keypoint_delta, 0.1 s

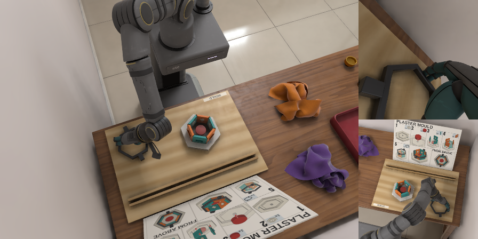R -178 854 283, -3 99 16, -100 -2 -2, 81, tips 13 -22 97, 18 97 99, 3 97 101. Base. Camera 870, -1 91 41, 100 1 0

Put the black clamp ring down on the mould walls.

R500486500496500500505501500t500506503i500493503m500495502 B500500500
